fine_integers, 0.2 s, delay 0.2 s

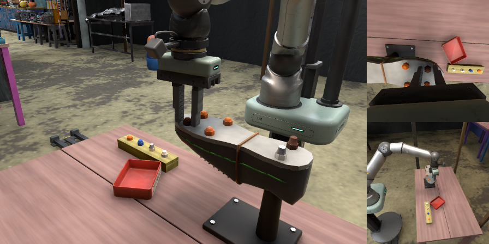R 647 48 216, 0 1 -100, 12 -99 0, 27. Base. Camera 1050 372 430, -71 -59 -40, -64 77 2
64715,4830,21554,-31305,-1940,-25,2689,0,0,0

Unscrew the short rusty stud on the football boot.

64733,4840,21561,-31331,-1347,-10,2689,0,24,0
